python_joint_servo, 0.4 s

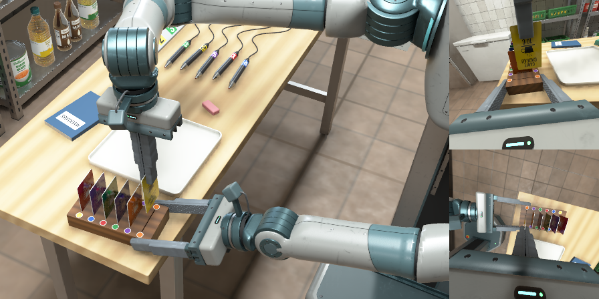R joints 68 76 -53 104 92 -105 22, 503 -525 997, 0 6 -100, 9 -99 -6, 0. L joints 72 -22 -104 59 -107 6 6, 522 -518 881, 9 -93 -34, -99 -10 0, 88. Torso joints 674. Camera 1133 -100 1789, -66 -29 -69, -44 90 4
right.servo_j([1.194, 1.332, -0.919, 1.817, 1.607, -1.840, 0.376])
right.gripper.move(0.000)
left.servo_j([1.254, -0.392, -1.814, 1.029, -1.874, 0.101, 0.110])
left.gripper.move(0.088)
torso.move(0.674)

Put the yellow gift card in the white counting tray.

right.servo_j([1.017, 1.688, -0.970, 1.835, 2.019, -1.544, 0.114])
left.servo_j([1.253, -0.391, -1.810, 1.029, -1.877, 0.105, 0.112])
left.gripper.move(0.077)
